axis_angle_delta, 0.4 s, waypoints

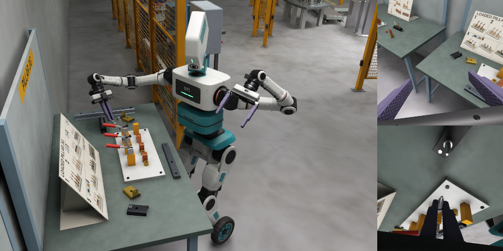R 458 -341 120, 0 56 -83, -100 -1 -1, 11. L 263 417 350, 80 5 -60, 20 -96 19, 128. Base. Camera 1419 1337 1130, -60 -63 -49, -72 69 1

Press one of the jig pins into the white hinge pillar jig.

right position: -9.8 6.4 3.2; rotation: -0.72 -0.06 0.69 21.4; gripper: 0.0
left position: 0.0 0.0 0.0
base: 0.0 0.0 0.0
